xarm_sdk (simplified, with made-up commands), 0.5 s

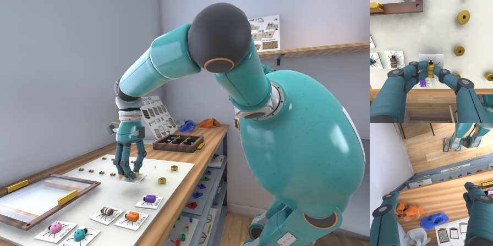R 291 -358 245, 0 0 -100, 0 100 0, 126, tips 0 -75 146, 12 74 147, -12 74 147. L 348 477 75, 1 4 -100, 10 -99 -4, 9, tips 0 12 145, 12 -14 146, -12 -14 146. Base. Camera -43 822 299, 51 -84 -17, -86 -52 -3
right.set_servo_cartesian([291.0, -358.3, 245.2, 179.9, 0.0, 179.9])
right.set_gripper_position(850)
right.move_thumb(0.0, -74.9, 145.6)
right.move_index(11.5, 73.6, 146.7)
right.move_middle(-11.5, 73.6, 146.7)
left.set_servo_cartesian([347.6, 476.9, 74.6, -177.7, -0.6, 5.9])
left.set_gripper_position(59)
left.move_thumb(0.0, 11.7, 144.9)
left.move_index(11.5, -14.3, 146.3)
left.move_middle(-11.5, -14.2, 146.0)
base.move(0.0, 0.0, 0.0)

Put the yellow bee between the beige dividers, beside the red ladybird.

right.set_servo_cartesian([291.1, -358.3, 245.4, 179.9, 0.0, 179.9])
left.set_servo_cartesian([375.8, 388.9, 107.1, -178.7, -1.6, 7.0])
left.set_gripper_position(0)
left.move_thumb(0.0, 3.8, 141.5)
left.move_index(11.5, -8.6, 144.5)
left.move_middle(-11.5, -8.8, 144.0)
base.move(-0.1, 0.0, 0.0)
